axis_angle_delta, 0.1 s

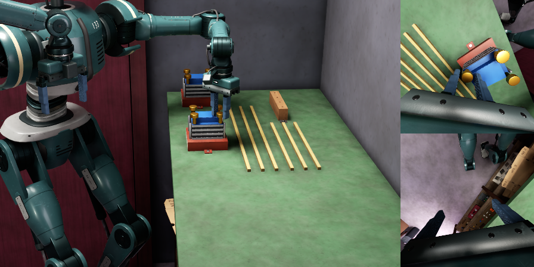R 291 -198 1052, 0 0 -100, 0 100 0, 110. L 418 287 914, -1 0 -100, -100 3 1, 34. Base. Camera 1562 -1133 1623, -60 70 -39, 76 65 0

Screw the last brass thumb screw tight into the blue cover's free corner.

right position: 0.0 0.0 0.0
left position: 0.0 0.0 0.0; rotation: 0.01 -0.01 1.00 30.0
base: 0.0 0.0 0.0
